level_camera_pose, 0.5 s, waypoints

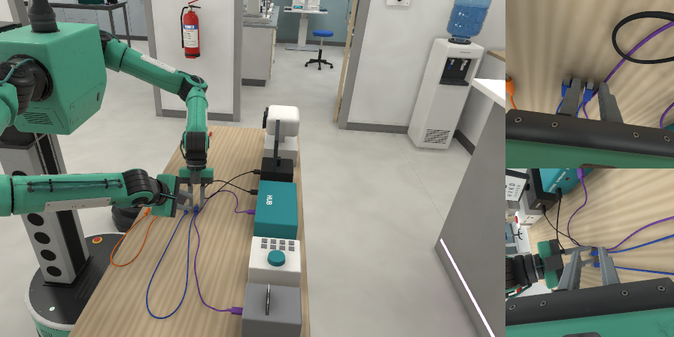R -167 626 834, 46 64 61, -6 71 -70, 25. L -163 732 969, 1 94 -34, 100 0 3, 26. Base. Camera 1573, 2 52 86, 100 -4 0
R458657459546564561494571430025 L459683492501594466600500503026 B500500500

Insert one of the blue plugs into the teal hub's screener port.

L460683492501594466600500503000
